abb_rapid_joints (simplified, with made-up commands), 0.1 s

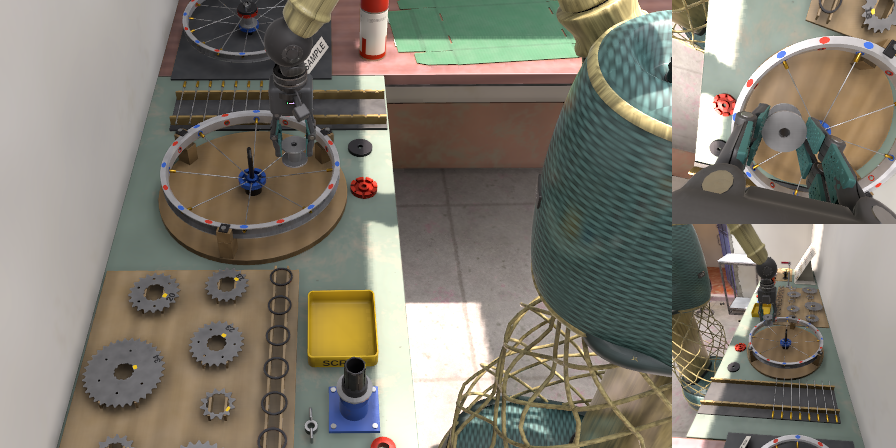R joints 145 6 10 116 -20 -32 102, 661 -172 179, 0 0 -100, 98 19 0, 47. Torso joints 787. Base. Camera 375 949 1130, 12 -69 -72, -98 -18 0
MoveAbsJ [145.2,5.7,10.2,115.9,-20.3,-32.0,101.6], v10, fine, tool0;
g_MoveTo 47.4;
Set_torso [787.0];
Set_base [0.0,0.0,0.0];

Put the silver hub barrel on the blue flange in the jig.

MoveAbsJ [143.1,6.5,10.2,109.2,-19.6,-36.3,99.3], v300, fine, tool0;
g_MoveTo 41.1;
Set_base [0.1,0.0,0.0];
